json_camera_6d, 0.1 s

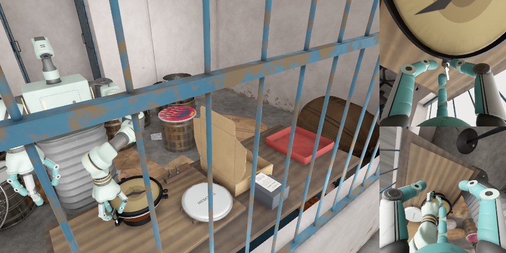R -439 188 683, 6 89 46, -48 -38 79, 74, tips 0 -45 146, 39 22 147, -39 22 147. L -291 322 881, 6 89 46, 96 -18 22, 30, tips 0 26 146, 18 -10 144, -18 -12 145. Base. Camera 822, -6 -88 -46
{"right": {"position": [-0.439, 0.188, 0.683], "rotation": [-0.875, 0.266, -0.405, -0.481, -0.379, 0.791], "gripper": 0.074, "thumb": [0.000, -0.045, 0.146], "index": [0.039, 0.022, 0.147], "middle": [-0.039, 0.022, 0.147]}, "left": {"position": [-0.291, 0.322, 0.881], "rotation": [-0.280, -0.427, 0.860, 0.958, -0.183, 0.221], "gripper": 0.030, "thumb": [0.000, 0.026, 0.146], "index": [0.018, -0.010, 0.144], "middle": [-0.018, -0.012, 0.145]}, "base": [0.000, 0.000, 0.000]}

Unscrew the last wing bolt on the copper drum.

{"right": {"position": [-0.439, 0.188, 0.683], "rotation": [-0.875, 0.265, -0.405, -0.481, -0.379, 0.791], "gripper": 0.074, "thumb": [0.000, -0.045, 0.146], "index": [0.039, 0.023, 0.147], "middle": [-0.039, 0.023, 0.147]}, "left": {"position": [-0.290, 0.322, 0.881], "rotation": [-0.281, -0.426, 0.860, 0.958, -0.184, 0.222], "gripper": 0.040, "thumb": [0.000, 0.030, 0.146], "index": [0.024, -0.014, 0.146], "middle": [-0.023, -0.014, 0.146]}, "base": [0.000, 0.000, 0.000]}
